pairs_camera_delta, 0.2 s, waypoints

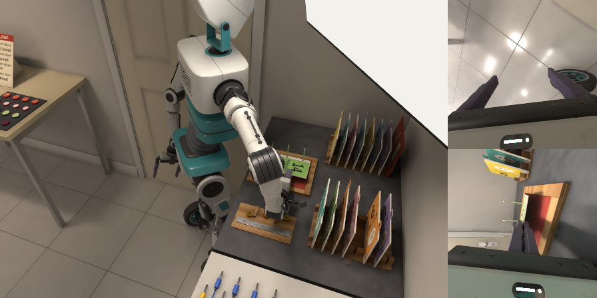R 265 99 1372, 34 -43 84, -7 87 48, 4. L -353 158 2034, -31 78 55, 88 2 47, 128. Base. Camera 1860, -2 -75 -67

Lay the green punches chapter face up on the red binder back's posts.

R: grip=+38 | L: position x=+0 y=+0 z=+0 | base forward=+0 left=+0 turn_left=+0.0
